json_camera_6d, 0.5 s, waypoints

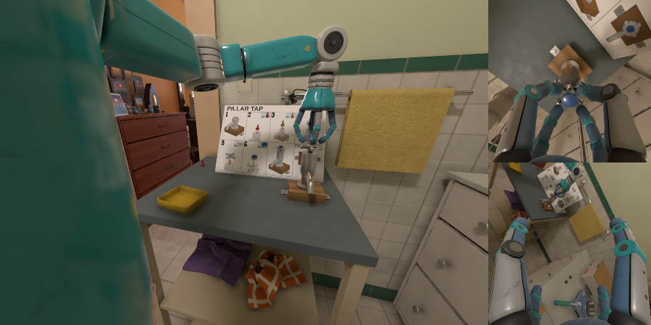R 452 -128 -258, -13 8 99, 97 -17 15, 126, tips 0 -73 123, 72 0 123, 0 72 123, -72 0 123. L 188 -66 450, -1 94 33, 24 -32 92, 32, tips 0 23 123, 23 0 123, 0 -23 123, -22 0 123. Head 55 19. Camera 267, 0 -94 -33
{"right": {"position": [0.452, -0.128, -0.258], "rotation": [-0.178, -0.982, 0.054, 0.975, -0.169, 0.146], "gripper": 0.126, "thumb": [0.000, -0.073, 0.123], "index": [0.072, 0.000, 0.123], "middle": [0.000, 0.072, 0.123], "ring": [-0.072, 0.000, 0.123]}, "left": {"position": [0.188, -0.066, 0.450], "rotation": [-0.970, -0.089, 0.227, 0.244, -0.318, 0.916], "gripper": 0.032, "thumb": [0.000, 0.023, 0.123], "index": [0.023, 0.000, 0.123], "middle": [0.000, -0.023, 0.123], "ring": [-0.022, 0.000, 0.123]}, "head": [0.952, 0.340]}

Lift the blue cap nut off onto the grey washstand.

{"right": {"position": [0.452, -0.128, -0.258], "rotation": [-0.178, -0.982, 0.054, 0.975, -0.169, 0.145], "gripper": 0.126, "thumb": [0.000, -0.073, 0.123], "index": [0.072, 0.000, 0.123], "middle": [0.000, 0.072, 0.123], "ring": [-0.072, 0.000, 0.123]}, "left": {"position": [0.189, -0.065, 0.450], "rotation": [-0.135, -0.327, 0.935, 0.991, -0.035, 0.131], "gripper": 0.032, "thumb": [0.000, 0.023, 0.123], "index": [0.023, 0.000, 0.123], "middle": [0.000, -0.023, 0.123], "ring": [-0.022, 0.000, 0.123]}, "head": [0.952, 0.339]}
